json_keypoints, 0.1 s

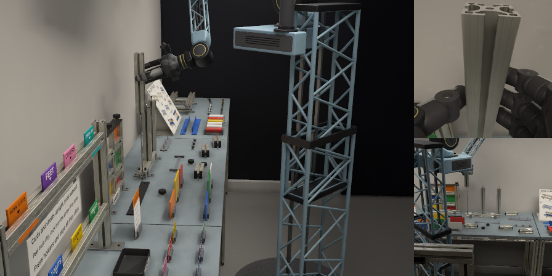R 541 407 1242, 70 62 -35, 67 -75 1, 30, tips 0 -28 175, 30 26 178, 0 25 177, -30 26 178. Base. Camera -1246 1717 1621, 70 -66 -28, -69 -73 1
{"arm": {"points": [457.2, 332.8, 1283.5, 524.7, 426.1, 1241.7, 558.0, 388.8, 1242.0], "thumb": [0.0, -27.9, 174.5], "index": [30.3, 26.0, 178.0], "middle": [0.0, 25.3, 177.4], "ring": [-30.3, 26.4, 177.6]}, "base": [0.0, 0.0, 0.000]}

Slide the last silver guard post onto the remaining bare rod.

{"arm": {"points": [457.3, 332.9, 1264.3, 529.8, 420.7, 1222.5, 553.1, 394.6, 1222.8], "thumb": [0.0, 0.1, 163.5], "index": [30.3, 8.6, 172.4], "middle": [0.0, 11.0, 172.5], "ring": [-30.3, 11.0, 172.7]}}
